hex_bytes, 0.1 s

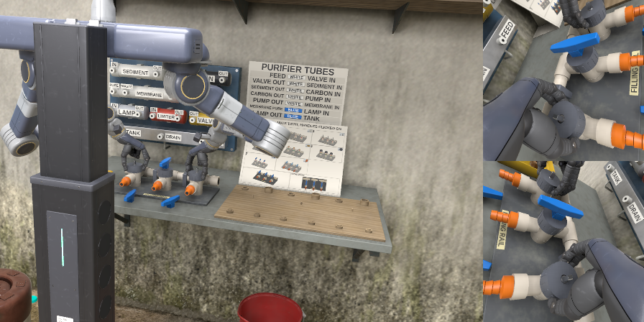R -133 495 1611, 1 100 0, -74 1 67, 50, tips 15 15 124, 24 81 125, 6 79 125, -10 42 56, -22 42 51. L -379 497 1661, -1 100 1, -88 -1 -47, 51, tips 15 -14 124, 23 -79 126, 6 -79 125, -10 -42 57, -22 -42 52. Base. Camera 582, 2 26 97, 100 -7 0

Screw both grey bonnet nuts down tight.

8017F98027F580AA06A0B8008008008008008008008008008008008008008008008008008007F67FDA03A03800800800800800800800800800800800800800800800800800800
